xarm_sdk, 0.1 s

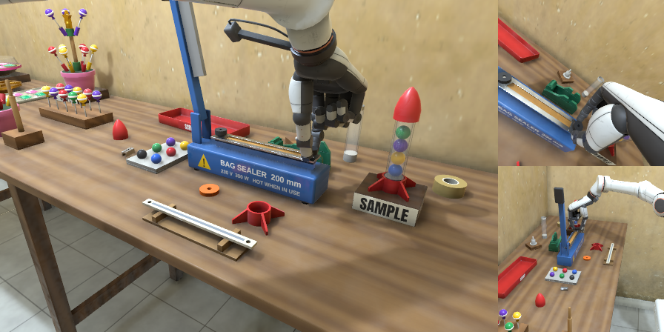R 642 -405 105, 0 0 -100, 100 -5 0, 9, tips 20 43 177, 22 85 178, 9 63 100, -14 57 90, -30 58 80. Base. Camera 59 -600 344, 79 45 -42, 49 -87 0
arm.set_servo_cartesian([641.6, -405.3, 105.1, 179.9, 0.3, 87.3])
arm.set_gripper_position(59)
arm.move_thumb(20.1, 43.3, 176.9)
arm.move_index(22.4, 85.1, 178.0)
arm.move_middle(8.6, 63.0, 100.5)
arm.move_ring(-13.9, 57.2, 89.7)
arm.move_little(-30.4, 57.6, 80.1)
base.move(0.0, 0.0, 0.0)

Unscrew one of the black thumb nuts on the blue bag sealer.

arm.set_servo_cartesian([641.6, -405.3, 105.2, 179.9, 0.3, 87.3])
arm.set_gripper_position(0)
arm.move_thumb(18.3, 60.4, 172.6)
arm.move_index(26.9, 67.1, 172.5)
arm.move_middle(9.0, 62.6, 100.0)
arm.move_ring(-14.0, 57.2, 89.9)
arm.move_little(-30.2, 57.7, 79.6)
base.move(0.0, -0.1, 0.0)
